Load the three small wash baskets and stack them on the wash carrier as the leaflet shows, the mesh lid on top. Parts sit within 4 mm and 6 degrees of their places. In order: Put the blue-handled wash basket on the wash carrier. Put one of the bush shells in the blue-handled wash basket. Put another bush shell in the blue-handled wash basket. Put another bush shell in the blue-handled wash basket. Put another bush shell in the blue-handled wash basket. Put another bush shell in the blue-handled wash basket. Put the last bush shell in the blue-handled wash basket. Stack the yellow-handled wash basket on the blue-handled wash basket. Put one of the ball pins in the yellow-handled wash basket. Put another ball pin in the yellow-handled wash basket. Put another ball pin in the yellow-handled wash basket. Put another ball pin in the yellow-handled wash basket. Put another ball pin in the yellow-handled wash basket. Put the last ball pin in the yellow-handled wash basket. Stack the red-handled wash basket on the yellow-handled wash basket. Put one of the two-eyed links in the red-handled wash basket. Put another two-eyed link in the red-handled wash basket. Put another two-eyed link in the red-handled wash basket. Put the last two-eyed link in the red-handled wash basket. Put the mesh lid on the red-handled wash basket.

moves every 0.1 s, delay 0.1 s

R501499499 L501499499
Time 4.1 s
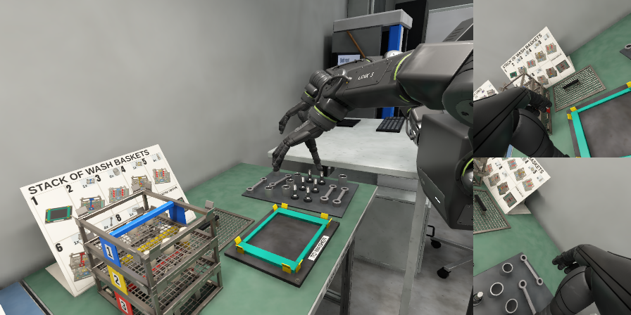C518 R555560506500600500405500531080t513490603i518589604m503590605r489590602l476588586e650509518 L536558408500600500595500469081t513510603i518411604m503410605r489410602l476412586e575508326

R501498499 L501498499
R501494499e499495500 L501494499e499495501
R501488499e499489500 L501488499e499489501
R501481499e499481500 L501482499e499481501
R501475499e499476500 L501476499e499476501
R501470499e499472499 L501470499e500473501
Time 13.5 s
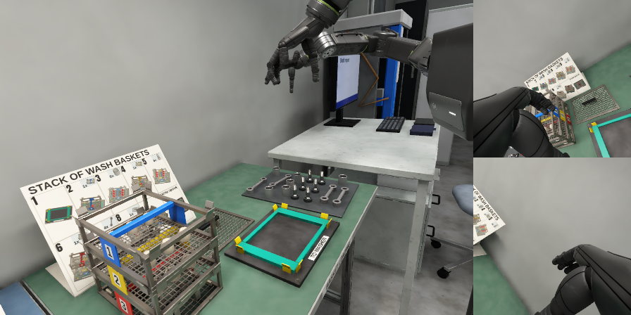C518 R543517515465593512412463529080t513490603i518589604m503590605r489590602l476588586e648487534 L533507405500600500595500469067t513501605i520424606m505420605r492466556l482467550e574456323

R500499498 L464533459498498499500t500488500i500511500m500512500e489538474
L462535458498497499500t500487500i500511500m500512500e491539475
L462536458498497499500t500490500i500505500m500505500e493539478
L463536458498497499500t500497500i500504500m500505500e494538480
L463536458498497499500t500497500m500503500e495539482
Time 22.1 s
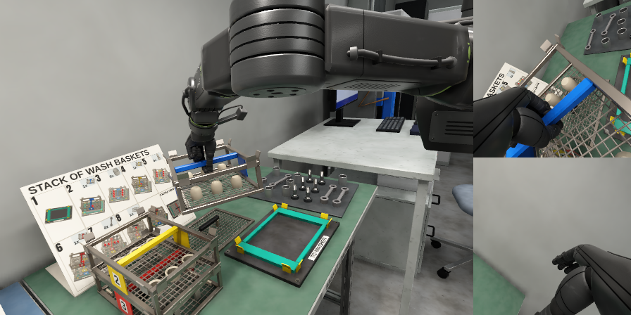C518 R559517525471593522426463556080t513490603i518589604m503590605r489590602l476588586e666487510 L485557412501599486530486406000t513460602i519457604m504462601r492463547l482465543e513495327

L548503520502525499500e496502511
L550505518502525499500e496503511
L551506516502525499500e496502511
L552507515503525500500e496502513
L553510514503525501500m499514490
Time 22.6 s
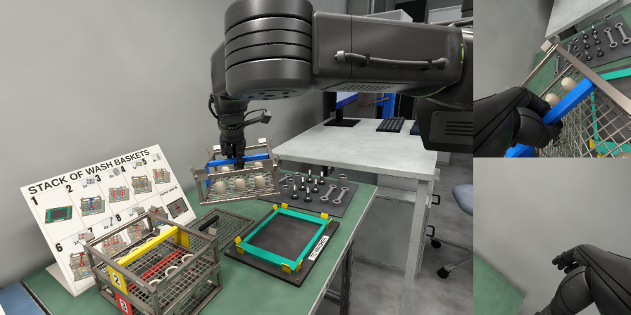C518 R560517525470593522426463556080t513490603i518589604m503590605r489590602l476588586e666487510 L504561420497599488495488401000t513460602i519457604m504462601r492463547l482465543e512496331

L554514514503525501500
L555519513502525501500
L552526513502523501500
L546532511502521501500
L534539508502518501500e495519527
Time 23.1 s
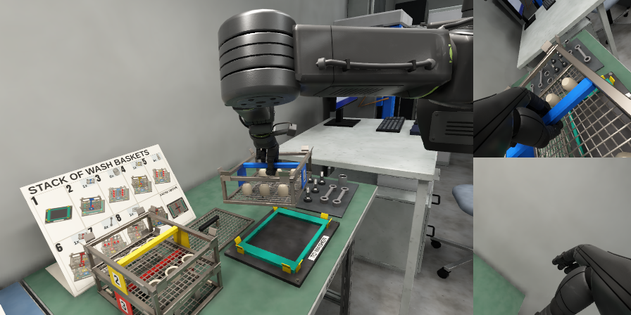C518 R560517525470593522426463556080t513490603i518589604m503590605r489590602l476588586e666487510 L525571427492599493462490408000t513460602i519457604m504462601r492463547l482465543e509499340

L523544505502514501500t505468477e496521524
L512549502502509500500e498524521
L506552500e499526517
L502547499
L502537499
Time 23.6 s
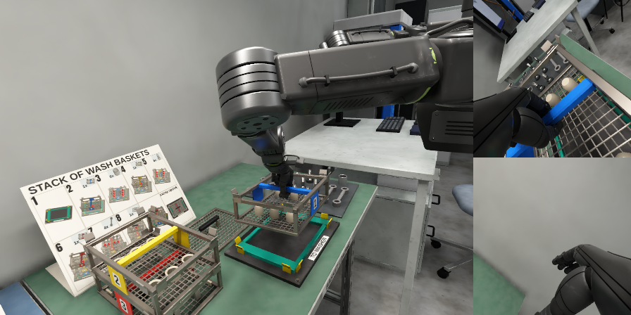C518 R560517526470593522426463556080t513490603i518589604m503590605r489590602l476588586e666487510 L530590428491599495450491414000t513460602i519457604m504462601r492463547l482465543e508507347

L502522499
hold
hold
Lt504468478m499514489
L501496499
hold
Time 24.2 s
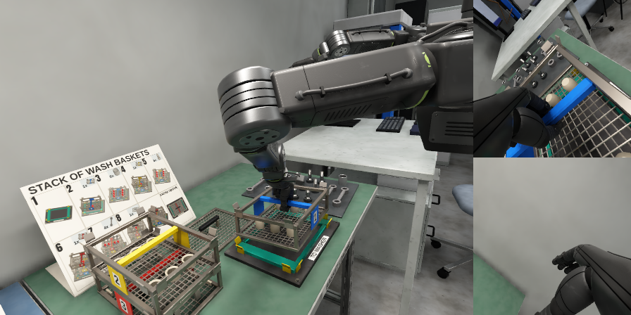C518 R560517525470593522426463556080t513490603i518589604m503590605r489590602l476588586e666487510 L530598428491599496450492414000t513460602i519457604m504463601r492463547l482465543e508513350

L500497498502501500500
L500499496504502501500
L500503495507504501500
L500508495507504501500
L500513496506503501500
L501517497
